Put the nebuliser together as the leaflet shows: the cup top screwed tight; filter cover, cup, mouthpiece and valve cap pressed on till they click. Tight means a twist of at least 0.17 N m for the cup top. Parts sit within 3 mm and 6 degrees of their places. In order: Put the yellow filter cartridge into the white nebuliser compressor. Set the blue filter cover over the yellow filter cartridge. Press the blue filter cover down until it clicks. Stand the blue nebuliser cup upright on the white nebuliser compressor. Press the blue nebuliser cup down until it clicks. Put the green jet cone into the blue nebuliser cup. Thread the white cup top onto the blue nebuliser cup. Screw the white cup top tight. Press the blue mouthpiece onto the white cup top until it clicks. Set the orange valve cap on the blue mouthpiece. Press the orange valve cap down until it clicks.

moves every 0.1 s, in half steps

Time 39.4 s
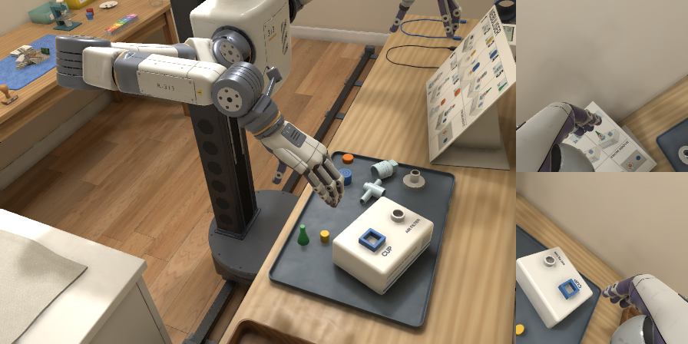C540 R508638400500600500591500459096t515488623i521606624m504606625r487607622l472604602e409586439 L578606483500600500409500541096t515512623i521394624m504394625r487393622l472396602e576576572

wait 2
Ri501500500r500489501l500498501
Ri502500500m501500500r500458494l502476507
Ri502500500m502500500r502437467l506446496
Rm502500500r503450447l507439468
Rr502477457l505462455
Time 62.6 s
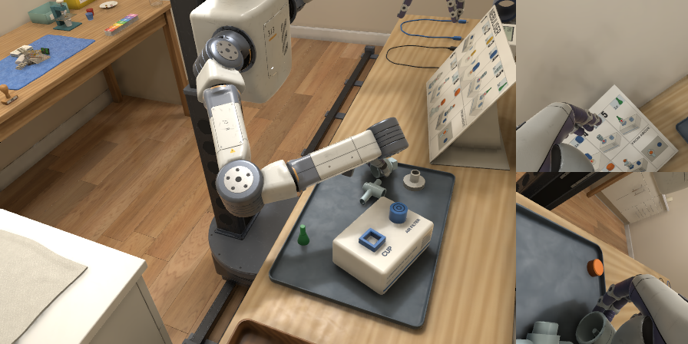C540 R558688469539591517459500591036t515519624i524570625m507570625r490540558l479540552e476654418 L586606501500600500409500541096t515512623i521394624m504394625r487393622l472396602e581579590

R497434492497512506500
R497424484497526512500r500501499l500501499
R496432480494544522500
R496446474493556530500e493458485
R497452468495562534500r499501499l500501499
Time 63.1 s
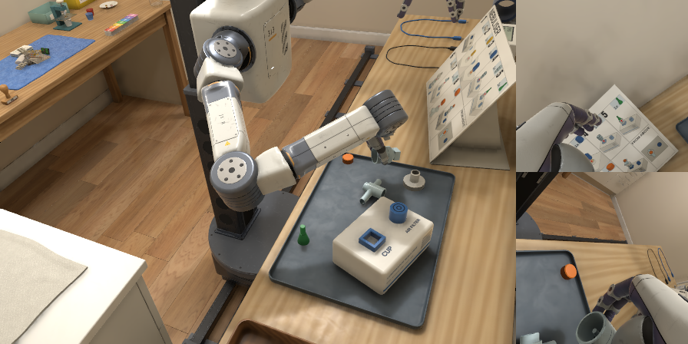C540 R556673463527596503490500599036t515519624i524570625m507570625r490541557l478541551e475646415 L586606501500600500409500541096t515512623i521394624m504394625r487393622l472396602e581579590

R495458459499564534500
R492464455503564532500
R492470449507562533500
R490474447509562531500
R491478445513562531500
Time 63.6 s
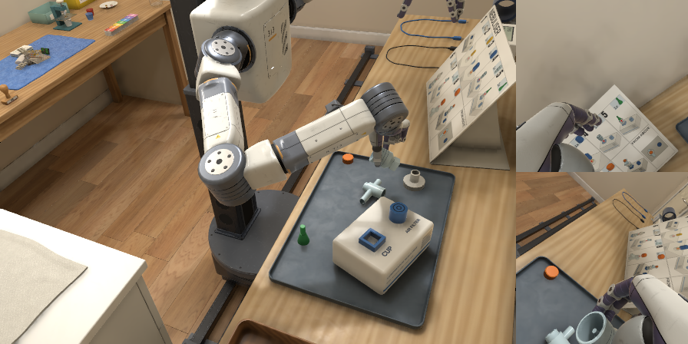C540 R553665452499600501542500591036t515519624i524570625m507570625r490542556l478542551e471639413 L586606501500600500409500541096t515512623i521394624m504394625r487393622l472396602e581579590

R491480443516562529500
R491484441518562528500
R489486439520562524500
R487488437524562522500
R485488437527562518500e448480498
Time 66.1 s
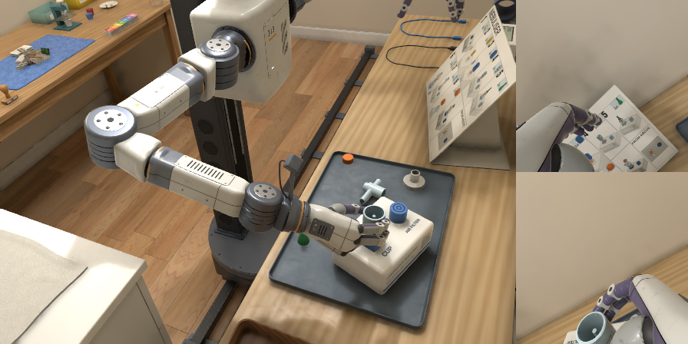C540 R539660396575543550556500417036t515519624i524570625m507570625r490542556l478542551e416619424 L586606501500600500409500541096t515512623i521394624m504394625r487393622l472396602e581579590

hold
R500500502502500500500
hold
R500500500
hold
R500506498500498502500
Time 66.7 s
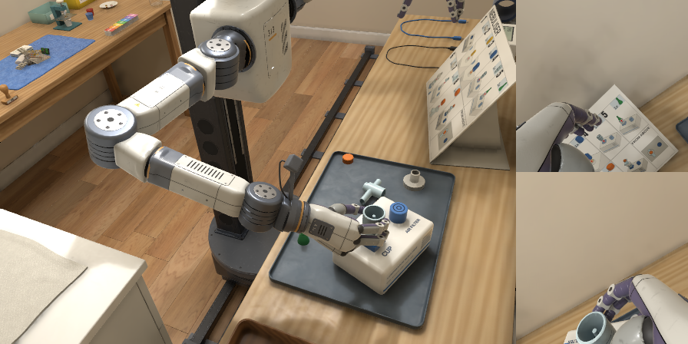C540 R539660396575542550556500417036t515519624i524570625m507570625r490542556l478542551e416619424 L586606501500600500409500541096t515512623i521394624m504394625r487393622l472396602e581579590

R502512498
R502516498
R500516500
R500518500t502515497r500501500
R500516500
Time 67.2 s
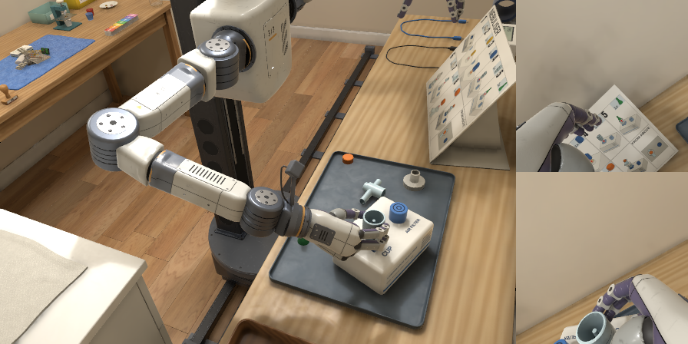C540 R539663396575543551556501417036t515519624i524570625m507570625r490542556l478542551e417621423 L586606501500600500409500541096t515512623i521394624m504394625r487393622l472396602e581579590

R500518500
R500514500
hold
hold
R500502500
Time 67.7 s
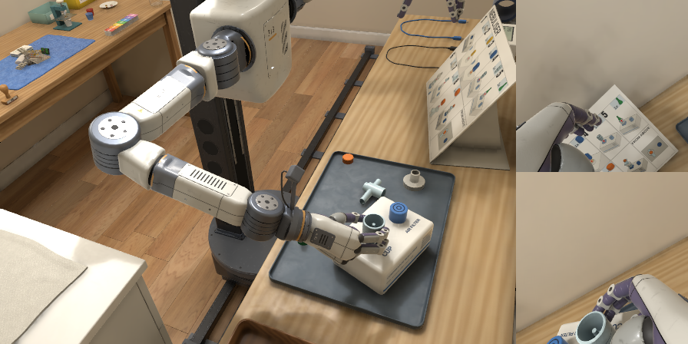C540 R539666396575543551556501417036t516519624i524570625m507570625r490543556l478542550e417623423 L586606501500600500409500541096t515512623i521394624m504394625r487393622l472396602e581579590

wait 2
Rt501513498i499493499m499494498
Rt500505499i500497499m500497499
Rt500499500i500501500m500501500
R500500500t500497500i500503500m500503500e500508504
R500488500t500496500i500505500m500505500e494506503
R500474500498500502500t499493500i500510500m500509500r500499504l500499503e492498503
R500460502493500511500t499497500i500507500m500507500e496476504 Le500500502
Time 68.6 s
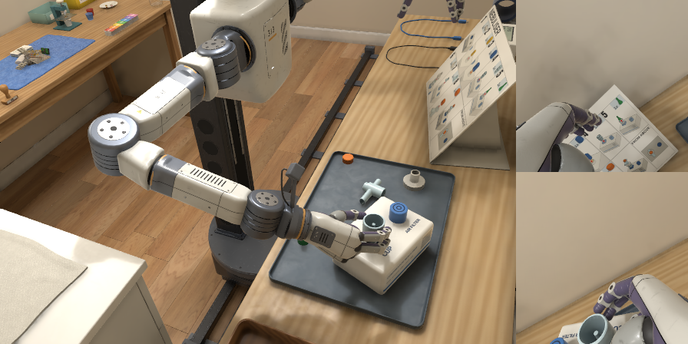C540 R539664396575543551556501417045t516515624i524574625m507575625r490543556l478542551e417623424 L586606501500600500409500541096t515512623i521394624m504394625r487393622l472396602e581579590

R502452502486500519500r500498507l501498506
R504454504482498529500l501499503
R504466504477498534500t500501500r500501503l501498503
R506474503475500538500r500500502l501499503
R506474501470502544500r500500502
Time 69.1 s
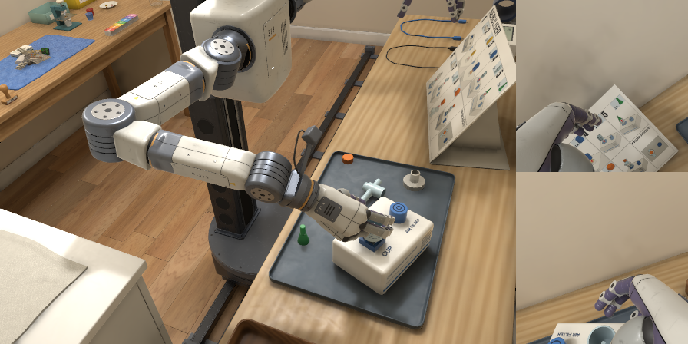C540 R539656397563564545557501418052t515513624i524580625m507580625r490541563l479539557e418615423 L586606501500600500409500541096t515512623i521394624m504394625r487393622l472396602e581579590

R508470503466502547500l500500502
R508468505464500551500r500499501
R507472507461500553500
R507490507461500553500
R509508509463500553500
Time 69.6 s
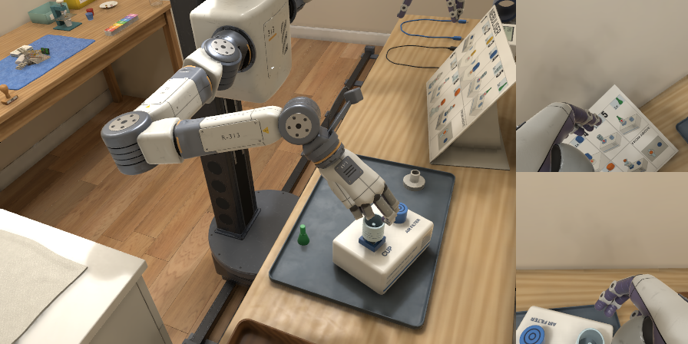C540 R539650397527595518556500417052t515513624i524580625m507580625r490540566l479539559e431620417 L586606501500600500409500541096t515512623i521394624m504394625r487393622l472396602e581579590

R509522509468500547500
R507526507475500540500
R504528504484498525500
R500526502
R498518500
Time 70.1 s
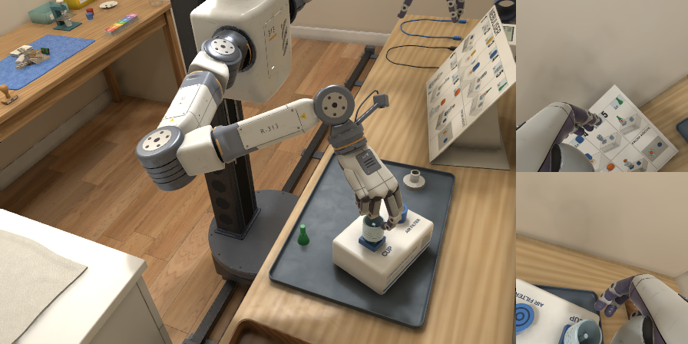C540 R540656398500600500556500417052t515513624i524580625m507580625r490540566l479539559e444626413 L586606501500600500409500541096t515512623i521394624m504394625r487393622l472396602e581579590

hold
hold
hold
Rt500512500i499488500m500488500
hold
Rt500511500i500488500m500488500
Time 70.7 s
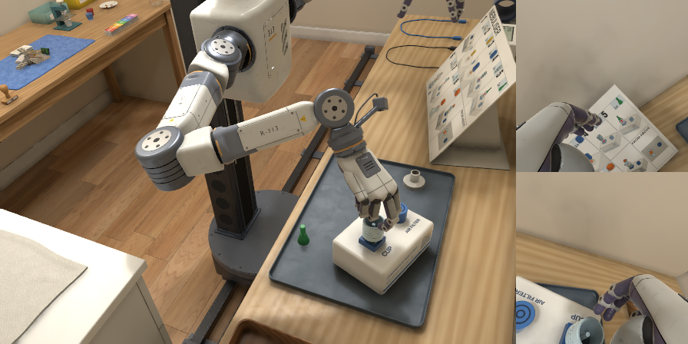C540 R540657398500600500556500417035t515521624i523571626m507571625r490540566l479539559e444626413 L586606501500600500409500541096t515512623i521394624m504394625r487393622l472396602e581579590

Rt500503500m500495500
Rt500503500m500497500
Ri500498499
Rt501512497i499494498m499494498r500500498l500501499
Rt500504499i499498499m500498499r500501500l501500500
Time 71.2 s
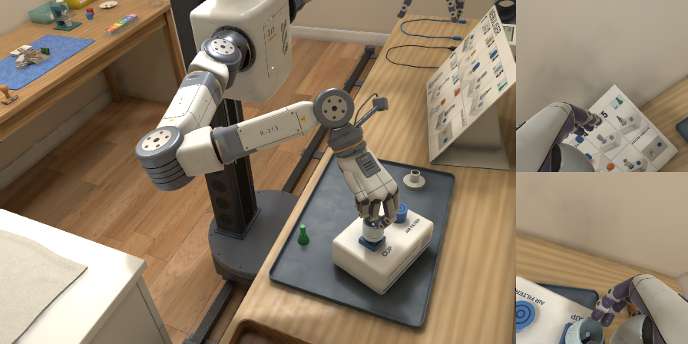C540 R540657398500600500556500417020t516529624i524564625m506565625r490540565l478539559e444626413 L586606501500600500409500541096t515512623i521394624m504394625r487393622l472396602e581579590

R500504502t499499501i500502501m500501501r500500501
R502512502m500503501l500500501
R502520502500502500500
R502526500t500499500m500501500
R500532502
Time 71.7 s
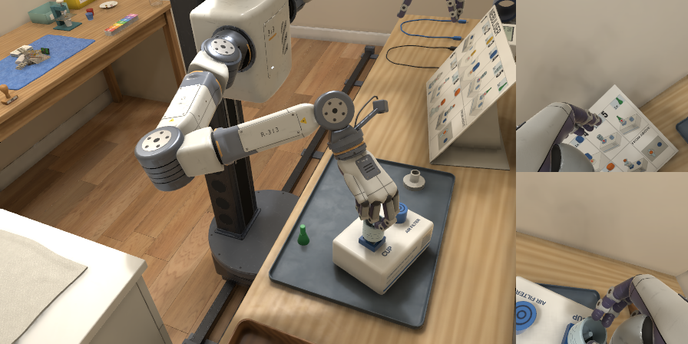C540 R540658398501600500555499417022t515528625i523565625m506565625r490540566l478539560e444626413 L586606501500600500409500541096t515512623i521394624m504394625r487393622l472396602e581579590

R500540502
R500544502
Ri500501500
R500536500i501502501
R500526500i501502501m500502502
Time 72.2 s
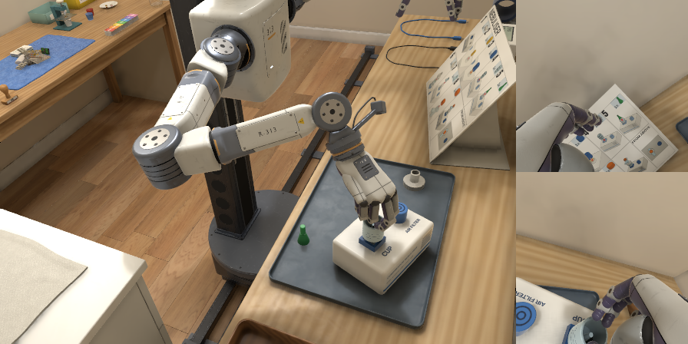C540 R540659398503600498555497417022t514527624i523565624m506565624r490540566l478539560e443626413 L585605502500600500409500541096t515512623i521394624m504394625r487393622l472396602e581579590

R500516500
R500508500t501501500i501503502
R500506502m501503502
R500506502
Ri501503501
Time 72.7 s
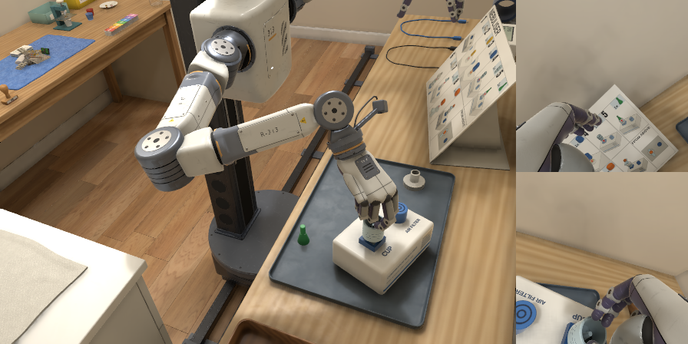C540 R540659398501600499555499417023t515528624i524565626m507566626r490540566l478539560e444627413 L586605502500600500409500541096t515512623i521394624m504394625r487393622l472396602e581579590

hold
Ri501503500m500502501
R502506500t500495500i501508500m500507501
R502494500t500494500i501510500m500510500
R496480504502496500500i500506500m500511501
R473468516500486500500i499500500
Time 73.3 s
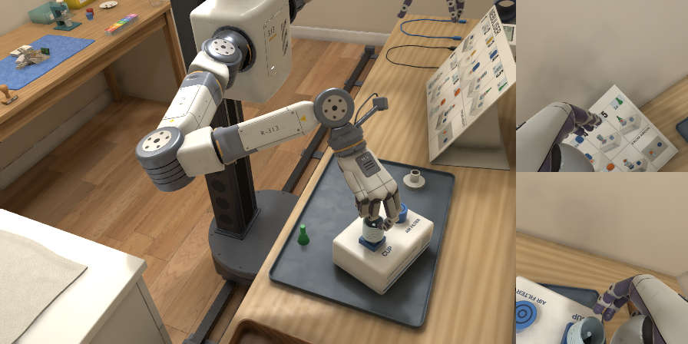C540 R539656398500600500557500418037t515523624i525574626m507575626r490540566l478539560e444626413 L586606501500600500409500541096t515512623i521394624m504394625r487393622l472396602e581579590

R445470531500476500500t500499500m500499500
R422494546500468500500m500496499
R413520551500464500500e382444548
R409538553502462500500
R411544551502462500500
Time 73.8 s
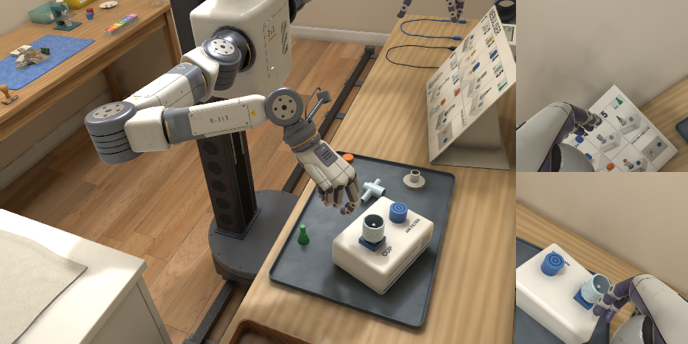C540 R520658409500600500577500437035t515522624i524572626m507572625r490540566l478539560e421615422 L586606501500600500409500541096t515512623i521394624m504394625r487393622l472396602e581579590

R416552549502462500500
R424562544502462500500
R443570533502470500500
R464572521500478500500
R485560509500488500500e492500505
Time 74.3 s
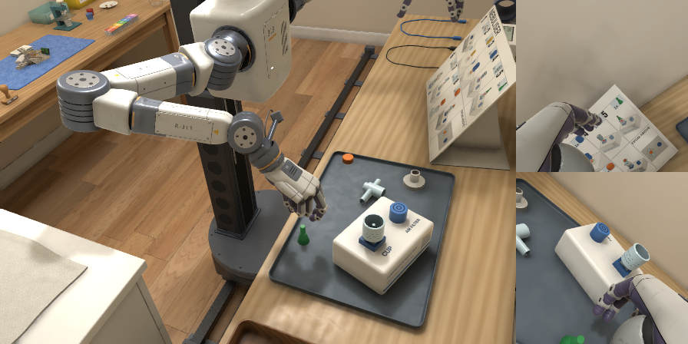C540 R506674418500600500591500458035t515522624i524572626m507572625r490540566l478539560e404605436 L586606501500600500409500541096t515512623i521394624m504394625r487393622l472396602e581579591

R494540501
R500520500
hold
hold
R500500500
hold
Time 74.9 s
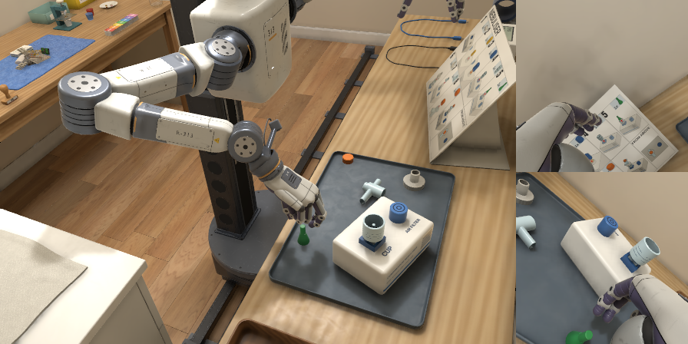C540 R506678418500600500591500459035t515522624i524572626m507572625r490540566l478539560e404606435 L586606501500600500409500541096t515512623i521394624m504394625r487393622l472396602e581579590

R500510498t500505500i500493500m500495500
R500526498
R500536498t500505500i500493499m500495500
R500534498t500504500i500493499m500495500
R500524500t500504500i500494500m500495500
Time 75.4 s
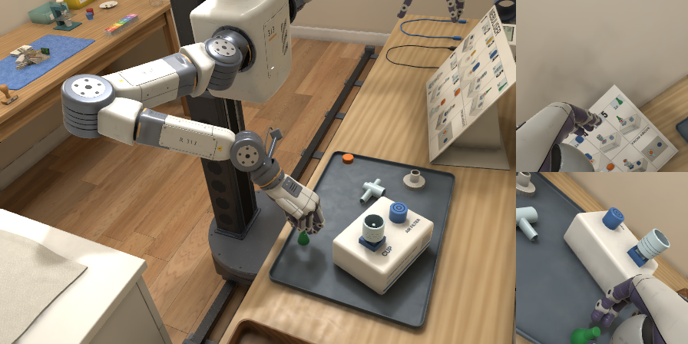C540 R506684418500600500591500459020t515528624i524562625m507565625r490540566l478539560e406606434 L586606501500600500409500541096t515512623i521394624m504394625r487393622l472396602e581579590

Rt500504500m500495500
R500502502500498498500t500504500i500495500m500495500
R500500500t500505500i500494500m500495500
Rt500505500i500494500m500495500
Rt500505500i500494500m500495500
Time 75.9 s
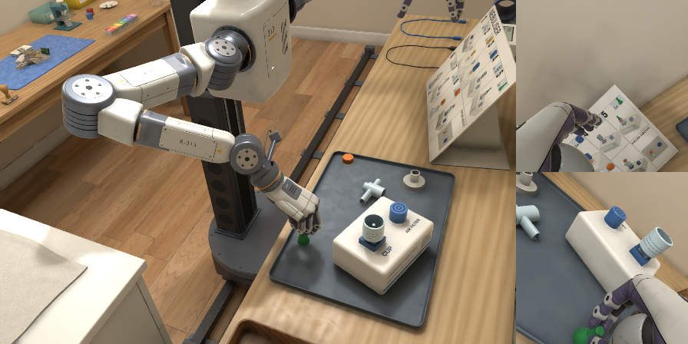C540 R506685418501600500592499460007t515534625i524555626m507558625r490540566l478539560e406606433 L586606501500600500409500541096t515512623i521394624m504394625r487393622l472396602e581579590

Rt500505500m500495500
Rt500503499i499498499m500499499
Rt500508497i498496498m499497498r500500498l501500499
R500500500t501514495i498494497m499494497r500500497l501500497
R500492500t501515495i498493497m499493497
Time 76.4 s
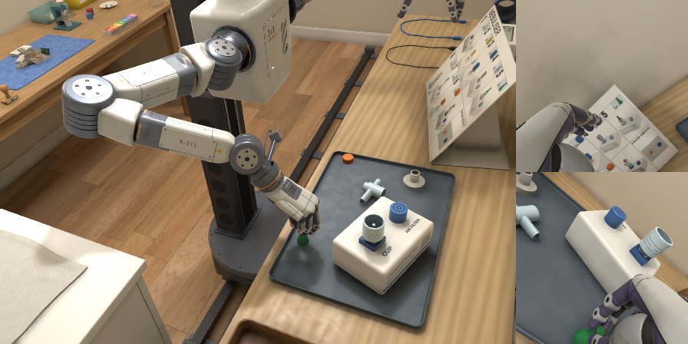C540 R506685418501600500592500460002t515537624i524552625m506556625r490540564l479539558e406606433 L586606501500600500409500541096t515512623i521394624m504394625r487393622l472396602e581579590

R500478500i499493497r500500497l501500497
R504456496m500492496r500500497
R510430495l500500498
R523414488r500500497l500500498e498506500
R536408479
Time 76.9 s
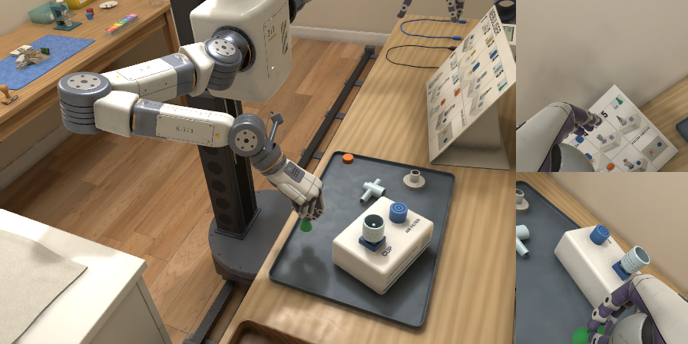C540 R509670416501600500591499460001t515538624i524550625m506556625r490540560l479539554e405605435 L586606501500600500409500541096t515512623i521394624m504394625r487393622l472396602e581579590

R549412470500500498500i498496499r500501497l500501498
R559418463
R570428460
R574434456498500498500r500501498l500501498
R578438454
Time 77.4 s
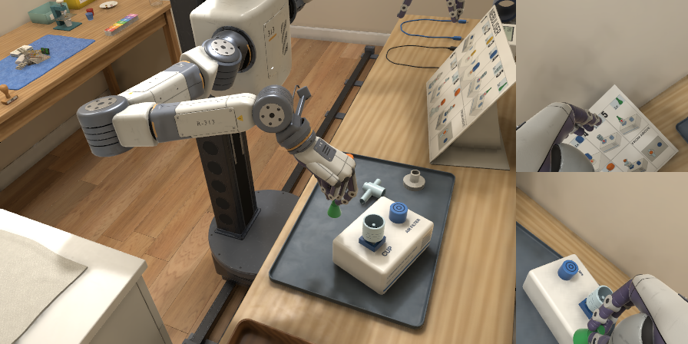C540 R524651407502600500591498460001t515538624i524551625m506556625r490541557l478541552e417613424 L586606501500600500409500541096t515512623i521394624m504394625r487393622l472396602e581579590

R578440452
R574454456498500498500m499491496r499502499l500501499
R565476461
R547500472
R523516486
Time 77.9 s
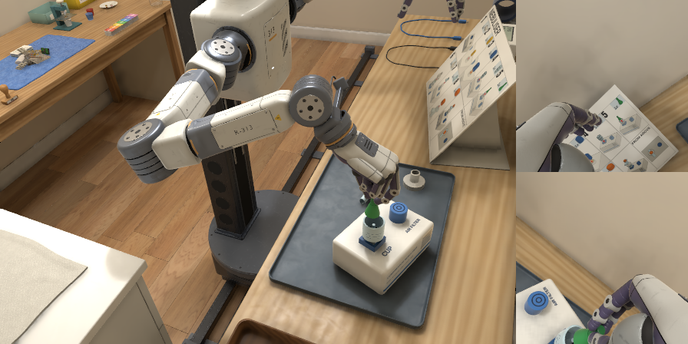C540 R539645398503600499591497460001t515538624i523551625m506556625r490543556l478542551e436622415 L586606501500600500409500541096t515512623i521394624m504394625r487393622l472396602e581579590

R506520495
hold
hold
hold
R502506504498500498500
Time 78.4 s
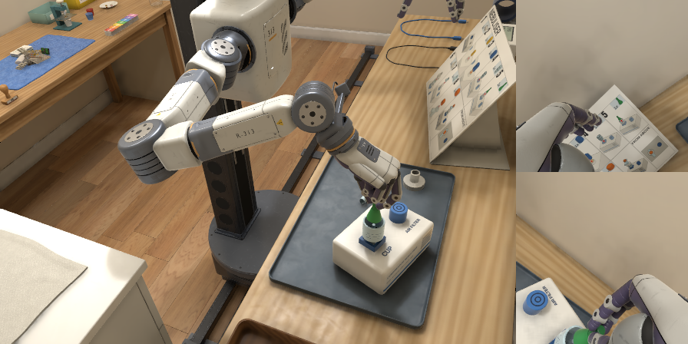C540 R540647397503600499591496459001t515538624i523551625m506556625r490543556l478542551e437623414 L586606501500600500409500541096t515512623i521394624m504394625r487393622l472396602e581579590

R499508508498500496500
R499510508498500496500
R500512504
R500520500
R500528498
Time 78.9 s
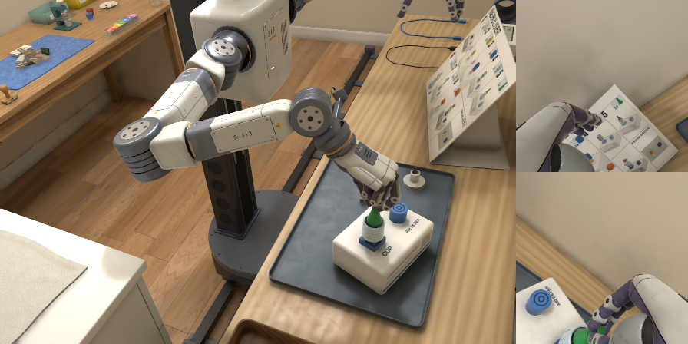C540 R540650398506600498591494460001t515538624i523551625m506556625r490543556l478542551e434622415 L586606501500600500409500541096t515512623i521394624m504394625r487393622l472396602e581579590

R500532500
R500530500
R500526500t499512495
R500524500
R500522500
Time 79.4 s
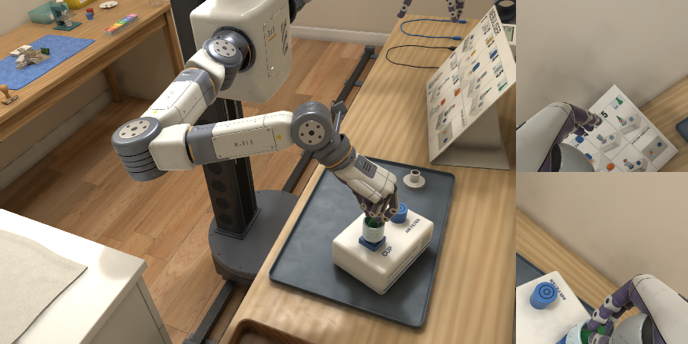C540 R540657398505600498591494460001t515538624i523551625m506556625r490543556l478542551e433622416 L586606501500600500409500541096t515512623i521394624m504394625r487393622l472396602e581579590

R500518500
R498512500
hold
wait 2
Rt500509497i499497499m500493497
Rt500503499i500499500m500498499
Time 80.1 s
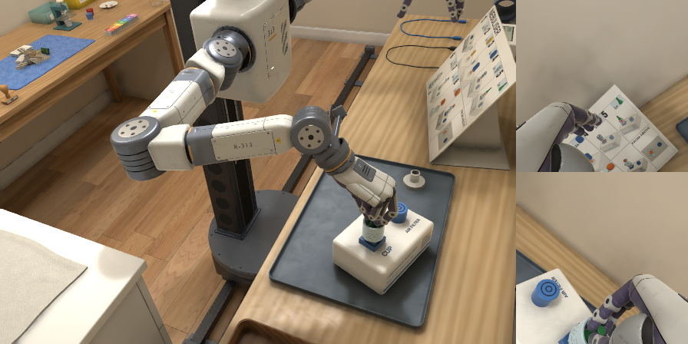C540 R540659398506600498591494460001t515537624i523551625m506556625r490543556l478542551e433621416 L586606501500600500409500541096t515512623i521394624m504394625r487393622l472396602e581579590

Rt500499500i500501500m500501500
R502500500t500497500i500503500m500503500
R502488500t500495500i500505500m500505500
R506474504t500482500i501522500m500517499r500498504l500498504
R520464528500498500500t500472500i500531499m500528499r500499504l500499503
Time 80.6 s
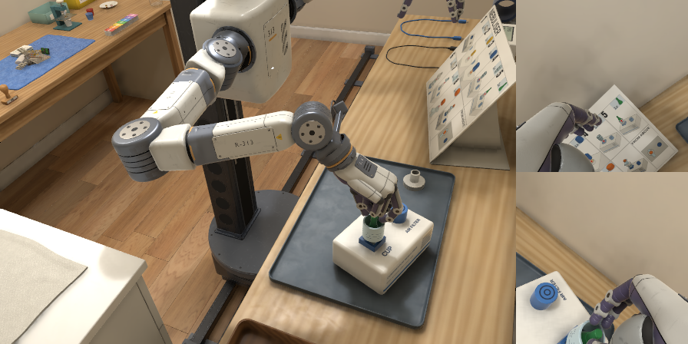C540 R540656399505600498591494460026t515525624i524564626m506568625r490542558l478541553e433622416 L586606501500600500409500541096t515512623i521394624m504394625r487393622l472396602e581579590

R535470557500496500500t500469501i500536500m500531500r500498507l501498505
R550498578500494502500t500480500l501499502e554520482
R557528587502494502500i500511500m501509500r500500504l500500502
R559546589502492502500r500500502l500500502
R558552591502492502500r500500502
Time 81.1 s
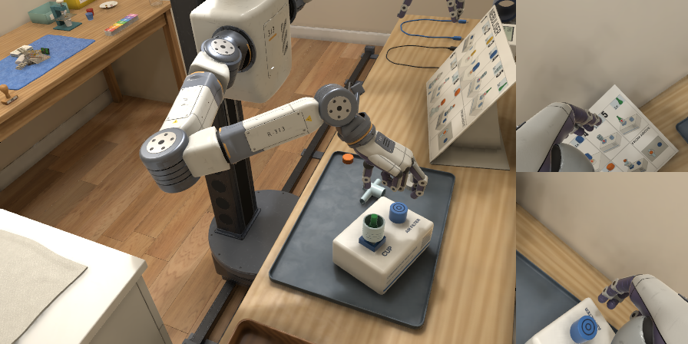C540 R553659418504600499593496465078t515500624i524594625m506594625r490541564l478540557e446627412 L586606501500600500409500541096t515512623i521394624m504394625r487393622l472396602e581579590

R559552589500492502500r500500502
R558552591500492502500l501500502
R559552589502492502500r500500501
R558552591502492504500
R558552591502492502500l500499501
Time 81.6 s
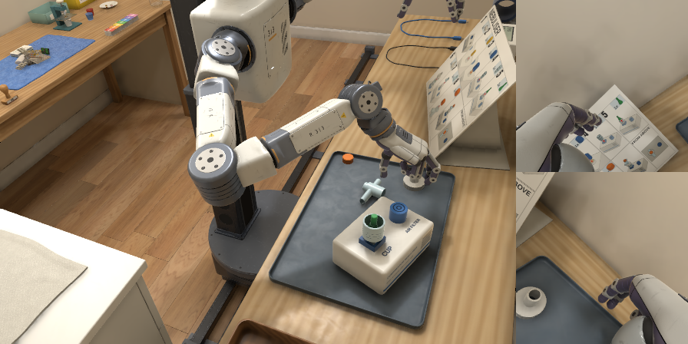C540 R567672441502600500596498471079t515500624i524594625m507594625r490541566l479540559e466638412 L586606501500600500409500541096t515512623i521394624m504394625r487393622l472396602e581579590

R557550589500494502500e589538520
R551546581500494502500
R546538570500494502500
R532530551
R521520534500498500500
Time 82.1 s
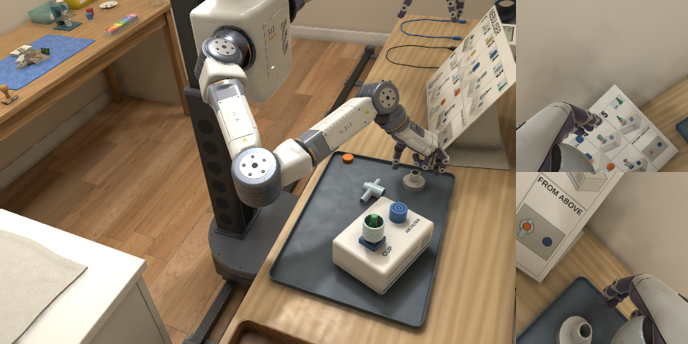C540 R578682457500600500597500475079t515500624i524594625m507594625r490540566l478539560e484646417 L586606501500600500409500541096t515512623i521394624m504394625r487393622l472396602e581579590

R509508515
hold
R500500500
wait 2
R500518500t500506500i500495500m500495500
R500538500500498500500
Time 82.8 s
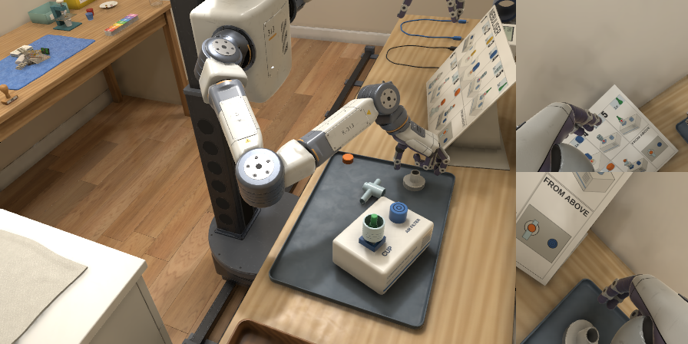C540 R579684459500600500597500475073t515503624i524591625m507591625r490540566l478539560e486648418 L586606501500600500409500541096t515512623i521394624m504394625r487393622l472396602e581579591

R500548500t500506500i500495500m500495500
R500544498t500505500i500495500m500495500
R500534498t500505500i500495500m500495500
R500526500t500505500i500495500m500495500
R500514500t500505500i500495500m500495500
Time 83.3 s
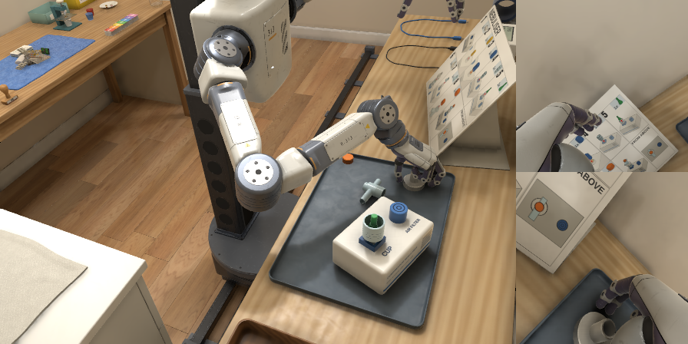C540 R579693458500600500597500476058t515511624i524583625m507584625r490540566l478539560e484652419 L586606501500600500409500541096t515512623i521394624m504394625r487393622l472396602e581579591

Rt500504500i500495500m500495500
Rt500504500i500495500m500495500
R500500500t500504500i500495500m500495500
Rt500504500i500495500m500495500
Rt500499500i500499500m500495500
